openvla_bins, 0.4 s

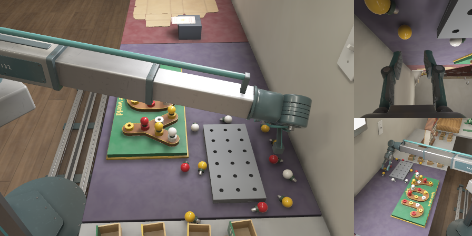R 277 -1 914, 0 6 100, -100 2 0, 39. Base. Camera 1457, 0 -73 -69

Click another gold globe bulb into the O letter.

133 133 128 132 129 130 102 128 128 128
